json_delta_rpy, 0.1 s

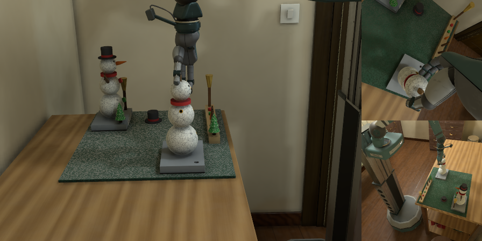R 488 254 210, 14 58 -80, -20 -78 -60, 60, tips 15 9 124, 21 83 125, 4 84 126. Base. Camera 467 1360 517, 2 -94 -34, -100 -1 -3

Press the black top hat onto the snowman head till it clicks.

{"arm": {"grip": 0.68, "thumb": {"thumb_x": 0.0, "thumb_y": 1.7, "thumb_z": 0.1}}}
